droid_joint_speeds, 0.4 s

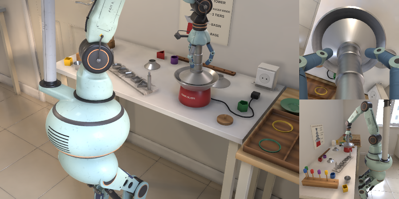R joints 37 10 113 7 50 -41, 332 -248 195, 2 -1 -100, 100 0 2, 67, tips 0 -42 146, 36 20 146, -36 20 146. Torso joints 264. Base. Camera -889 -891 828, 69 51 -52, 59 -80 0

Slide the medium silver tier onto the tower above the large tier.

[0.01, -0.05, -0.04, -0.01, 0.08, 0.01, 0.49, 0.000, 0.000, 0.000, 0.000, 0.000, 0.000, 0.004, -0.003, 0.000, 0.000, 0.000, 0.000, 0.000]
